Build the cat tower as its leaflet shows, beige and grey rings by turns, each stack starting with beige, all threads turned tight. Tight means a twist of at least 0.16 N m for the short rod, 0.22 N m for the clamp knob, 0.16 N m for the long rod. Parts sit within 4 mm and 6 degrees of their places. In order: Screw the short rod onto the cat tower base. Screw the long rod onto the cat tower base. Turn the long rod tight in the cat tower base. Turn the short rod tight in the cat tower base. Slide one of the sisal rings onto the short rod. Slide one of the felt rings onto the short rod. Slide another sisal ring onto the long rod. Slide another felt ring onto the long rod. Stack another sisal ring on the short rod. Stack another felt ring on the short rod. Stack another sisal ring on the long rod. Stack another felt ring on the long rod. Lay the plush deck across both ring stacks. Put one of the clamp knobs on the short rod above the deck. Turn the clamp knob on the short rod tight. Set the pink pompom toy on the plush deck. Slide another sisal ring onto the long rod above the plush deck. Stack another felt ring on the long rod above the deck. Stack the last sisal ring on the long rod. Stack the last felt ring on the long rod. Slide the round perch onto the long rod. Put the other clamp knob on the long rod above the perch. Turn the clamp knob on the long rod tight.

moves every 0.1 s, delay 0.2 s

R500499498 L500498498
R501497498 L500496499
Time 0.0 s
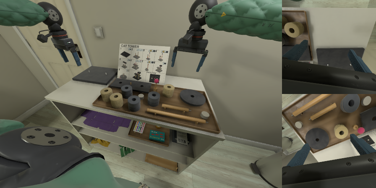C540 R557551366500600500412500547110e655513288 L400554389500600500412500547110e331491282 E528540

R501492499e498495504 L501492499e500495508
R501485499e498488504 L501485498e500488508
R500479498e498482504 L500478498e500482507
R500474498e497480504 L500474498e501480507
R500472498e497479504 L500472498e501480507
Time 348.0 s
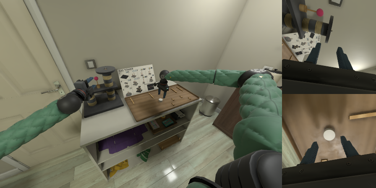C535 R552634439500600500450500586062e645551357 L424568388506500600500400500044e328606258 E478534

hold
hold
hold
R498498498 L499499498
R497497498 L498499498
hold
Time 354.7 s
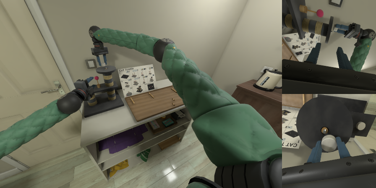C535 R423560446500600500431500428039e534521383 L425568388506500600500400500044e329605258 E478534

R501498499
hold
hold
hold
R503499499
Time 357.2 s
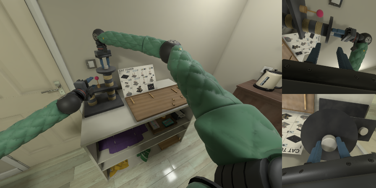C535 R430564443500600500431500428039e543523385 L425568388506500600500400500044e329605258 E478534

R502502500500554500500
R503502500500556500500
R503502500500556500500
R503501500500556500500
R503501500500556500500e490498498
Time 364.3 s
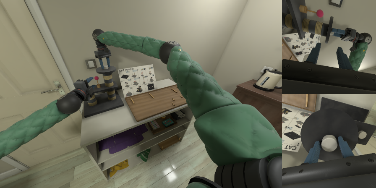C535 R429564443500600500439500421045e543524385 L425568388506500600500400500044e329606258 E478534

R502498499500500500490
R502498499500504500490e489501499
R502498499500523500500
R502498500500544500500
R502498500500554500500
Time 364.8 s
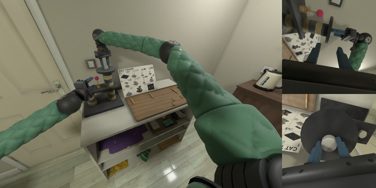C535 R429565443500600500429500430038e543523385 L425568388506500600500400500044e329606257 E478534

R503498500500555500500
R503498500500556500500e490496497
R503498500500557500500
R503498500500558500500
R503498500500556500500
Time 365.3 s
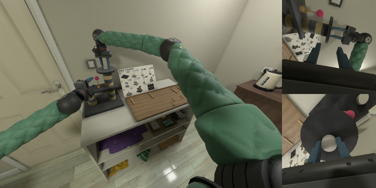C535 R429565443500600500401500513038e543520384 L425568388506500600500400500044e329606258 E478534

R503498500500557500500
R504498500500557500500
R504498500500557500500e488497498
R504498500500557500500e489496497
R504498499500557499500e487497497
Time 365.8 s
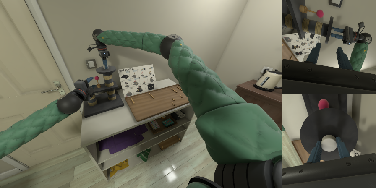C535 R429565443499600500460500592038e543517383 L425568388506500600500400500044e329606258 E478534

R504498499500557499500e487498497
R504498499500556499500e487498497
R504498499500556499500e486498497
R504499499500557499500e485498497
R504499498500557499500e485498497
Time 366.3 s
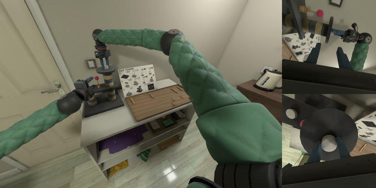C535 R429565443500600500559500581038e543512381 L425568388506500600500400500044e330606258 E478534

R504499498500557500500e486497497
R504499498500556500500
R504499498500557499500
R503499498499557500500
R503499498499557500500
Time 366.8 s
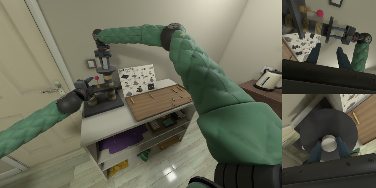C535 R430564443500600500600500490038e542506379 L425568388506500600500400500044e329605258 E478534

R503499498500556500500e483496497
R503499498500557500500
R503499498500556499500
R502499499500557499500
R502499499500553500500
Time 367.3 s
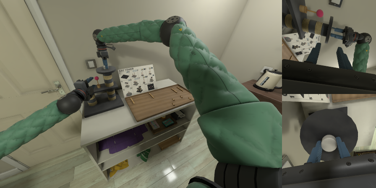C535 R430565443500600500543500410038e540500377 L425568388506500600500400500044e329606258 E478534

R502499499500532500500
R502498499500512500500
hold
hold
hold
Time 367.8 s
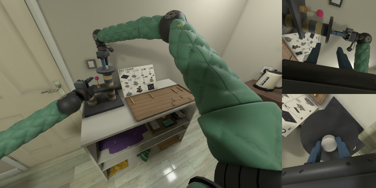C535 R430565443500600500483500402038e538496374 L425568388506500600500400500044e329606258 E478534

hold
hold
R501498499
hold
hold
hold
R501498499500500500510
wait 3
R502499499500488500500e489510503
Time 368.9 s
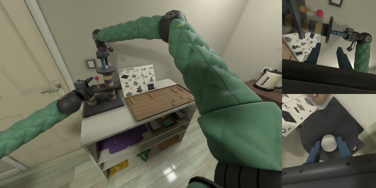C535 R429565443500600500483500402049e537496374 L425568388506500600500400500044e329606258 E478534

R502499499500466500500
R502498499500449500500
R503499499500444500500
R503499499500444500500
R502499499500444500500
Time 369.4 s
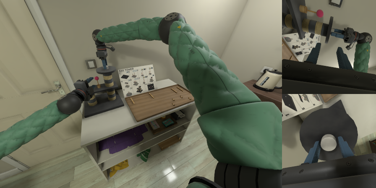C535 R429565443500600500525500403048e538498376 L425568388506500600500400500044e329606258 E478534

R501498499500444500500e491519506
R501499499500444500500
R502498499500443500500
R502498499500444500500
R502499499500444500500
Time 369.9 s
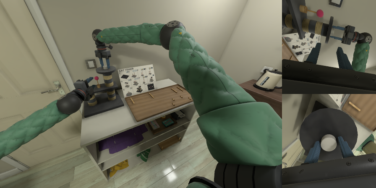C535 R429565443501600500596500473048e540505379 L425568388506500600500400500044e329606258 E478534

R502499499500444500500e490516505
R501499499500444500500
R501498499500444500500
R501499499500444500500
R502499499500444500500
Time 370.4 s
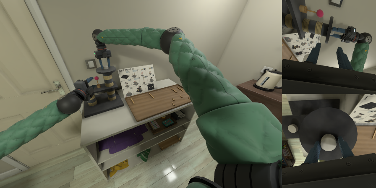C535 R429565443500600501572499569048e541510381 L425568388506500600500400500044e329606257 E478534

R502499499499445500500e489515503
R502498499499444500500
R502498499500444501500
R502499499500445501500
R502499499500445500500e489512502
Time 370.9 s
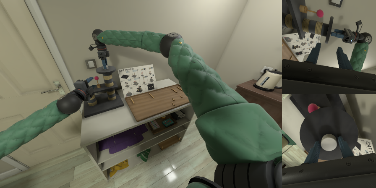C535 R429565443500600500467500595048e543516383 L425568388506500600500400500044e329606257 E478534

R501498499500444500500
R501498499500444500500
R502499499500444500500
R502499499500444500500
R502498499500444500500e489510501
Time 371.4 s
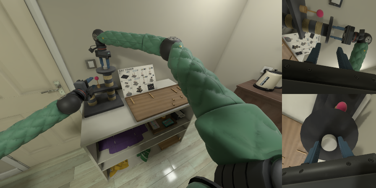C535 R429565443500600500402500521048e543521384 L425568388506500600500400500044e329606257 E478534

R502498499500445500500
R502498499500444500500
R502499499500456500500
R501499499500477500500
hold
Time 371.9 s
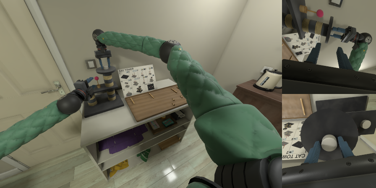C535 R429565443500600500424500435048e543523385 L425568388506500600500400500044e329606257 E478534

hold
R502498499500500500460
R502498499500500500460
R502499499500500500460
R502499499500501500490
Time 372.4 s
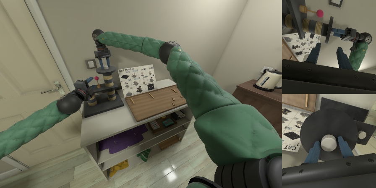C535 R429565443500600500439500420047e542524385 L425568388506500600500400500044e329606257 E478534

R502499499500513500490
R502499499500534500490
R502499499500550500500e490498498
R502499499500555500500
R502499499501556500500
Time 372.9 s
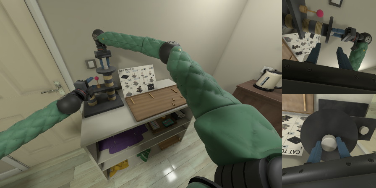C535 R429565443500600499417500444039e543522385 L425568388506500600500400500044e329606257 E478534

R502499500500556500500
R502499500500556500500
R502499499500556500500e488497498
R502499499500556500500
R502499499500556500500
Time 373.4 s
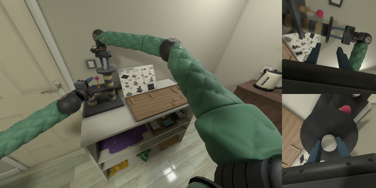C535 R429565443499600500410500543039e543519384 L425568388506500600500400500044e329606258 E478534

R503499499500557500500
R503499499500557499500
R503499499500556499500e487497497
R503499499500556500500
R503499499500557500500
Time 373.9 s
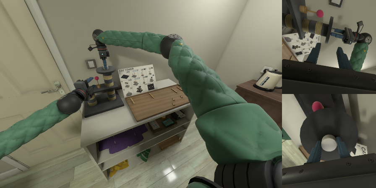C535 R429565443500600500481500598039e543516383 L425568388506500600500400500044e329606258 E478534

R503499499500557500500
R503499498500555500500e486496497
R503499498500556500500
R503499498500556500500
R502499498500556500500
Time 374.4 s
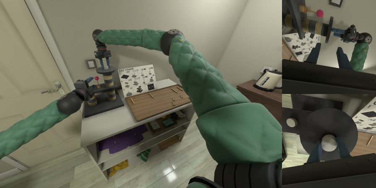C535 R429565443500600501581500558039e542509381 L425568388506500600500400500044e329606258 E478534

R502499498500556500500
R502499498500555500500e484496496
R502499498500556500500
R502499498500557500500
R502499498500557500500
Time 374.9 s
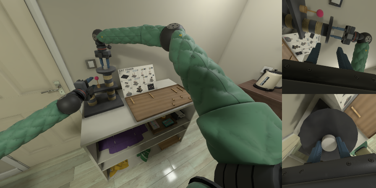C535 R429565443500600500592500461039e540504378 L425568388506500600500400500044e329606258 E478534

R502499498500556500500
R502499498500555500500e483496496
R502499498500555500500
R501499499500543500500
R501499499500521500500
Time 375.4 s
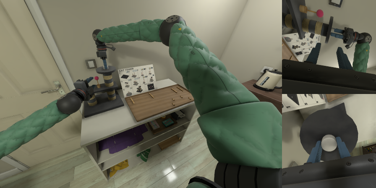C535 R429565443500600500512500401039e538497375 L425568388506500600500400500044e329606258 E478534

R502499499500506500500
hold
hold
R501499499500500500510
R502499499500500500509
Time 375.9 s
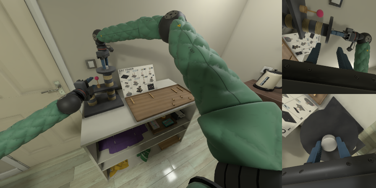C535 R429565443500600500482500402039e537496375 L425568388506500600500400500044e329606258 E478534

hold
R502498499
R501498499500487500500
R501498499500465500500
R502499499500450500500
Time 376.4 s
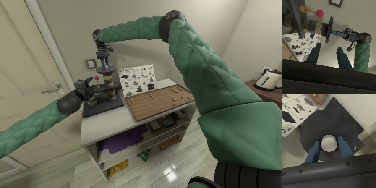C535 R429565443500600500482500402048e537496375 L425568388506500600500400500044e329606258 E478534

R503499499500445500500
R502499499500444500500e493519507
R502498499500443500500
R501498499500444500500
R501499499500444500500
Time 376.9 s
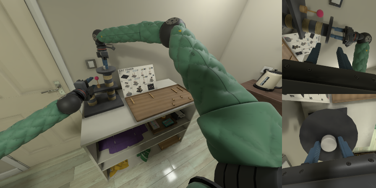C535 R429565443501600500570499429048e540503378 L425568388506500600500400500044e329606257 E478534

R502499499500443501500
R502499499500444501500e492518506
R502499499500444500500
R501498499500444500500
R502499499500443500500
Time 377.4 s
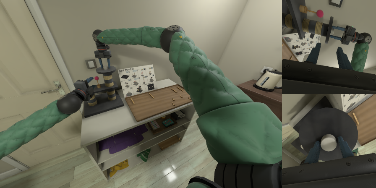C535 R429565443500600500599500514048e541508380 L425568388506500600500400500044e329606258 E478534

R502499499500444500500e492515503
R502498499500445500500
R501498499500444500500
R501499499500444500500
R502499499500443500500
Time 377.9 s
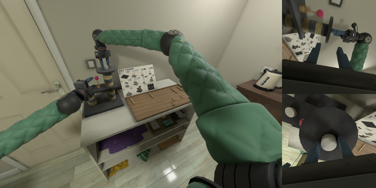C535 R429565443500600500539500592048e542513382 L425568388506500600500400500044e329606257 E478534

R502499499500444500500e490513503
R502499499500445500500
R502498499499444500500
R502498499499443500500
R502499499500443500500
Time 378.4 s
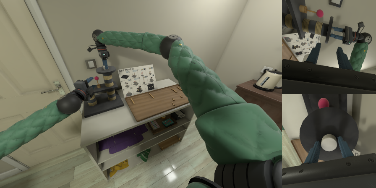C535 R429565443500600501441500581048e543517383 L425568388506500600500400500044e329606257 E478534

R501499499500445501500e490510501
R501499499500444500500
R502497499500444500500
R502498499500444500500
R502499499500444500500
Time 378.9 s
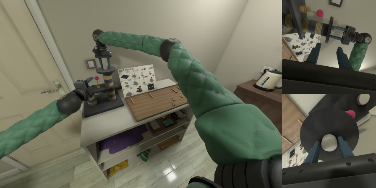C535 R429565443500600500401500490048e543521384 L425568388506500600500400500044e329606257 E478534

R501499499500457500500
R502499499500478500500
hold
hold
R501498499500501500460
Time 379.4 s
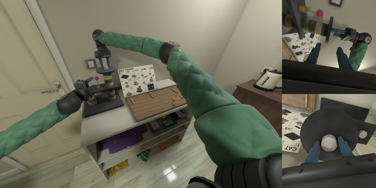C535 R429565443500600500439500421048e543524385 L425568388506500600500400500044e329606257 E478534

R501498499500500500460
R501499499500500500460
R502499499500500500461
hold
hold
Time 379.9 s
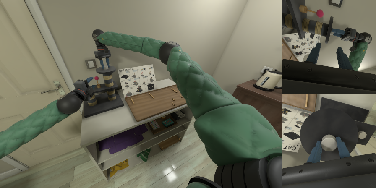C535 R429565443500600500439500421038e542524385 L425568388506500600500400500044e329606257 E478534

R502499499500513500500
R502499499500535500500e488500499
R502499499500550500500
R502499499500554500500
R502499499500556500500
R502499499500556500500e489498498
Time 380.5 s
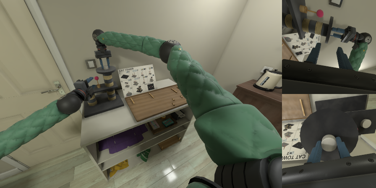C535 R429565443500600500407500463038e543522385 L425568388506500600500400500044e329606258 E478534

R502499499500557500500
R502499499500556500500
R502499500500556500500
R503499499500557500500
R503499499500556500500e487497499
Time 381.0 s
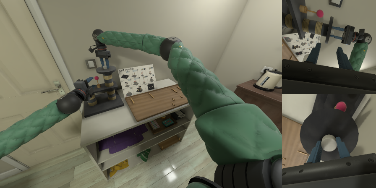C535 R429565443499600500421500561038e543518384 L425568388506500600500400500044e329605258 E478534

R503499499500556499500
R503499499500555499500
R503499499500557500500
R503499499500556500500e487498498
R503499499500556500500
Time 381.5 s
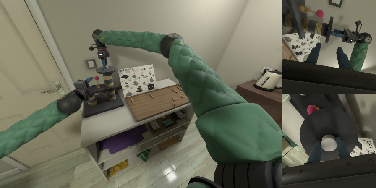C535 R429565443500600500512500599038e543514383 L425568388506500600500400500044e329606258 E478534

R503499498500556500500
R503499498500556500500
R503499498500557500500e485496497
R503499498500555500500
R502499498499556500500
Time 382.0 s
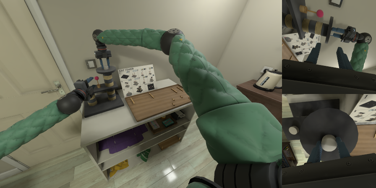C535 R429565443500600500591500541038e542509381 L425568388506500600500400500044e329606258 E478534

R502499498499556500500
R502499498500557500500e484495496
R502499498500556500500
R502499498500555500500
R502499498500556500500
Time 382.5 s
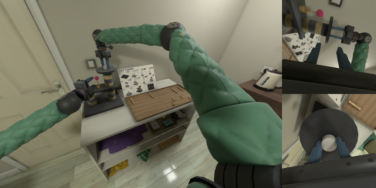C535 R429565443500600500581500442038e540503378 L425568388506500600500400500044e329606258 E478534

R502499498500555500500
R502499498500557500500
R501499499500544500500
R501499499500522500500
R502499499
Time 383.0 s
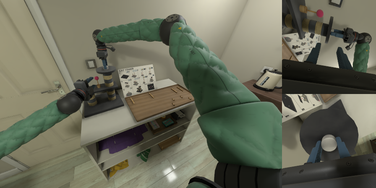C535 R429565443500600500493500400038e538497375 L425568388506500600500400500044e329606258 E478534

hold
hold
R502499499500500500510
hold
hold
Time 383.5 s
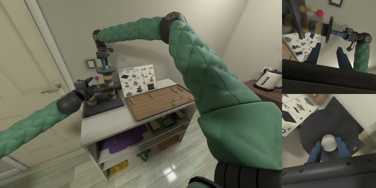C535 R429565443500600500483500401038e538497375 L425568388506500600500400500044e329606258 E478534

hold
R501498499500489500500
R501498499500469500500e490514505
R502499499500454500500
R502499499500449500500
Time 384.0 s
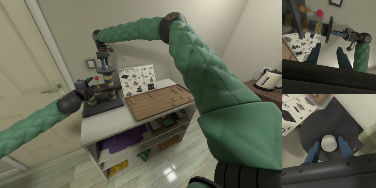C535 R429565443500600500489500401048e538498375 L425568388506500600500400500044e329606258 E478534

R502499499500450500500
R502498499500449500500
R501499499500449500500
R501499499500450500500
R502498499500449500500e492516504
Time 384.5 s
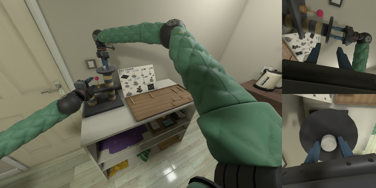C535 R429566443501600500577499437048e540505379 L425568388506500600500400500044e329606257 E478534

R502499499500449500500
R502498499500450501500
R502498499500450501500
R502499499500450500500
R501500499500449500500e489514503
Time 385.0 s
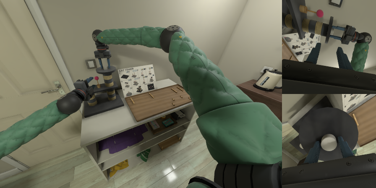C535 R429565443500600500599500516048e541508380 L425568388506500600500400500044e329606258 E478534

R501498499500449500500
R501498499500449500500
R502499499500450500500
R502499499500449500500
R502498499500449500500
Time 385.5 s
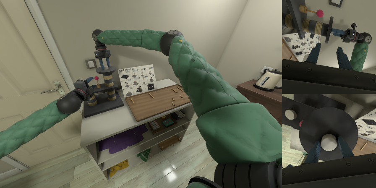C535 R429565443500600500545500589048e542513382 L425568388506500600500400500044e329606258 E478534

R502499499500449500500
R502499499500448501500e490512503
R502499499500448500500
R502497499500461500500
R501498499500480500500
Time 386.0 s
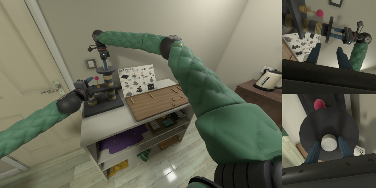C535 R429566443500600500446500584048e543518384 L425568388506500600500400500044e329606257 E478534

hold
hold
R502499499500501500460
R502499499500501500460
R502498499500500500460
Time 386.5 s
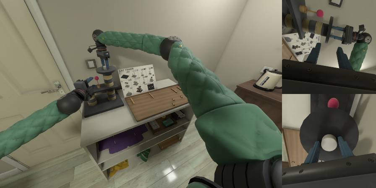C535 R429565443500600500425500566048e543519384 L425568388506500600500400500044e329606257 E478534

R502498499500500500460
R502498499500500500490
R502498499500500500490
R502498499500511500490
R502498499500531500500
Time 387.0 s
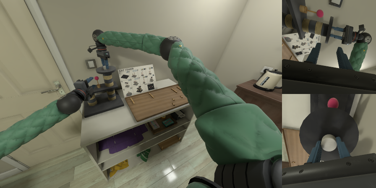C535 R429565443500600500425500567039e543519384 L425568388506500600500400500044e329606257 E478534

R502498499500546500500
R502498499500552500500e489498497
R502498499500551500500
R502498499500551500500
R502498499500551500500
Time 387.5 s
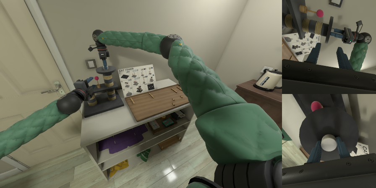C535 R429565443500600500493500600039e542515383 L425568388506500600500400500044e329606258 E478534

R502498499500551500500
R502498499500552500500e487497497
R502498499500551500500
R502499498500551500500
R502499499500551500500
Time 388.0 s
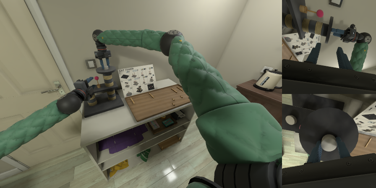C535 R429565443500600500570500571039e542512382 L425568388506500600500400500044e329605258 E478534

R502499499500552500500
R502499499500552500500e486496497
R502499499500551500500
R502499499500552500500
R502499499500552500500
